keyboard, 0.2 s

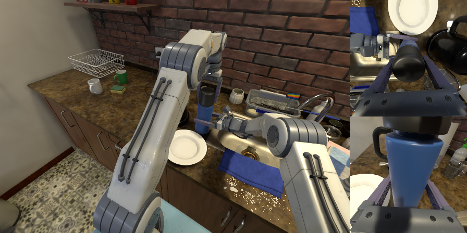R 137 521 615, -71 27 65, 68 0 73, 73. L 149 394 602, 0 100 0, -88 0 47, 73. Camera 621, 0 65 76, 100 0 0

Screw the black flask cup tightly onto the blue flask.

R> a1 s1 q2 x10 L> e23 x10
